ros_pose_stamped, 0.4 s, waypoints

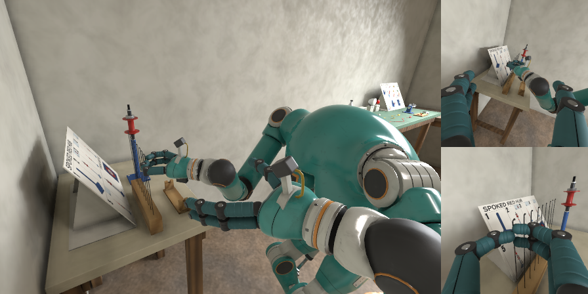R 624 -53 248, 87 -50 -2, -50 -87 0, 0, tips 0 -8 129, 12 5 130, -12 5 130. L 450 239 329, 51 -85 -11, -82 -52 21, 126, tips 0 75 145, 12 -74 147, -12 -74 147. Base. Camera 534 548 525, -20 -91 -37, -98 21 2
right_pose: {position: {x: 0.6238, y: -0.0531, z: 0.2480}, orientation: {x: 0.690, y: -0.187, z: 0.676, w: 0.180}}
right_gripper: {position: 0.0000}
right_thumb: {thumb_x: 0.0000, thumb_y: -0.0080, thumb_z: 0.1290}
right_index: {index_x: 0.0115, index_y: 0.0049, index_z: 0.1302}
right_middle: {middle_x: -0.0115, middle_y: 0.0051, middle_z: 0.1301}
left_pose: {position: {x: 0.4502, y: 0.2388, z: 0.3289}, orientation: {x: 0.684, y: -0.294, z: 0.542, w: 0.389}}
left_gripper: {position: 0.1261}
left_thumb: {thumb_x: 0.0000, thumb_y: 0.0751, thumb_z: 0.1454}
left_index: {index_x: 0.0115, index_y: -0.0741, index_z: 0.1465}
left_middle: {middle_x: -0.0115, middle_y: -0.0741, middle_z: 0.1465}
base: {forward: 0.0000, left: 0.0000, turn_left: 0.000}

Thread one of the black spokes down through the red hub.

right_pose: {position: {x: 0.6194, y: -0.0508, z: 0.2594}, orientation: {x: 0.680, y: -0.177, z: 0.686, w: 0.190}}
right_thumb: {thumb_x: 0.0000, thumb_y: -0.0058, thumb_z: 0.1275}
right_index: {index_x: 0.0115, index_y: 0.0026, index_z: 0.1291}
right_middle: {middle_x: -0.0115, middle_y: 0.0033, middle_z: 0.1291}
base: {forward: -0.0001, left: 0.0001, turn_left: 0.000}
